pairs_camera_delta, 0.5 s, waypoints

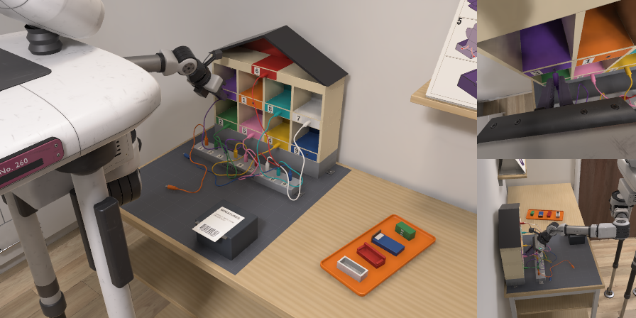R -56 -204 1582, 44 34 83, 77 33 -55, 10. Base. Camera 865, -2 -85 -53

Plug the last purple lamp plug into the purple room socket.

position x=+7 y=-4 z=+6 rotation rx=-0.3 ry=-0.1 rz=+0.3 grip=-10 | base forward=+0 left=+0 turn_left=+0.0
